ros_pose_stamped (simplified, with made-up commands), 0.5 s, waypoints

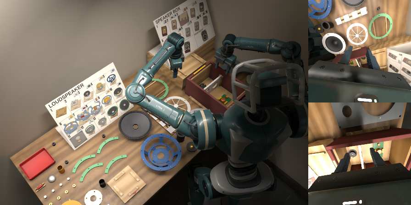R 519 -39 169, -1 0 -100, -77 -64 0, 61. L 409 271 313, 1 -1 -100, 100 8 0, 42. Base. Camera -573 504 1430, 58 -8 -81, -14 -99 0
right_pose: {position: {x: 0.5188, y: -0.0387, z: 0.1692}, orientation: {x: 0.905, y: -0.425, z: -0.004, w: 0.000}}
right_gripper: {position: 0.0606}
left_pose: {position: {x: 0.4085, y: 0.2710, z: 0.3130}, orientation: {x: 0.680, y: 0.734, z: -0.001, w: 0.004}}
left_gripper: {position: 0.0420}
base: {forward: 0.0000, left: 0.0000, turn_left: 0.000}

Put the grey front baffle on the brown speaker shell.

right_pose: {position: {x: 0.5857, y: -0.1388, z: 0.1592}, orientation: {x: 0.940, y: -0.340, z: -0.005, w: 0.004}}
right_gripper: {position: 0.0611}
left_pose: {position: {x: 0.4097, y: 0.2708, z: 0.3130}, orientation: {x: 0.679, y: 0.734, z: 0.000, w: 0.004}}
base: {forward: 0.0003, left: -0.0005, turn_left: -0.001}
